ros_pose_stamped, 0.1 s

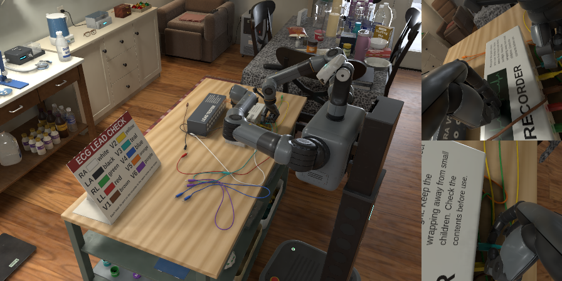R 480 -340 32, 13 47 -88, -34 -81 -48, 0, tips 15 34 108, 25 54 109, 6 45 63, -14 43 56. L 577 -231 101, -1 0 -100, -50 86 0, 0, tips 16 -41 122, 24 -52 125, 6 -51 124, -13 -52 121. Base. Camera -230 1270 1129, 45 -69 -57, -84 -55 0
right_pose: {position: {x: 0.4797, y: -0.3396, z: 0.0321}, orientation: {x: -0.951, y: 0.182, z: -0.019, w: 0.249}}
right_gripper: {position: 0.0000}
right_thumb: {thumb_x: 0.0152, thumb_y: 0.0340, thumb_z: 0.1076}
right_index: {index_x: 0.0245, index_y: 0.0537, index_z: 0.1095}
right_middle: {middle_x: 0.0056, middle_y: 0.0451, middle_z: 0.0632}
right_ring: {ring_x: -0.0136, ring_y: 0.0429, ring_z: 0.0560}
left_pose: {position: {x: 0.5771, y: -0.2309, z: 0.1007}, orientation: {x: 0.261, y: -0.965, z: 0.001, w: 0.003}}
left_gripper: {position: 0.0000}
left_thumb: {thumb_x: 0.0158, thumb_y: -0.0413, thumb_z: 0.1223}
left_index: {index_x: 0.0239, index_y: -0.0516, index_z: 0.1246}
left_middle: {middle_x: 0.0056, middle_y: -0.0508, middle_z: 0.1244}
left_ring: {ring_x: -0.0130, ring_y: -0.0516, ring_z: 0.1211}
base: {forward: 0.0000, left: 0.0000, turn_left: 0.000}

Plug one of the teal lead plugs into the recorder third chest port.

right_pose: {position: {x: 0.4835, y: -0.3402, z: 0.0319}, orientation: {x: -0.950, y: 0.185, z: -0.021, w: 0.249}}
right_thumb: {thumb_x: 0.0183, thumb_y: 0.0420, thumb_z: 0.1042}
right_index: {index_x: 0.0235, index_y: 0.0456, index_z: 0.1043}
right_middle: {middle_x: 0.0056, middle_y: 0.0449, middle_z: 0.0638}
right_ring: {ring_x: -0.0134, ring_y: 0.0421, ring_z: 0.0567}
left_pose: {position: {x: 0.5759, y: -0.2291, z: 0.0907}, orientation: {x: 0.260, y: -0.966, z: -0.007, w: 0.005}}
left_thumb: {thumb_x: 0.0157, thumb_y: -0.0424, thumb_z: 0.1214}
left_index: {index_x: 0.0239, index_y: -0.0477, index_z: 0.1236}
left_middle: {middle_x: 0.0056, middle_y: -0.0479, middle_z: 0.1235}
left_ring: {ring_x: -0.0130, ring_y: -0.0476, ring_z: 0.1210}
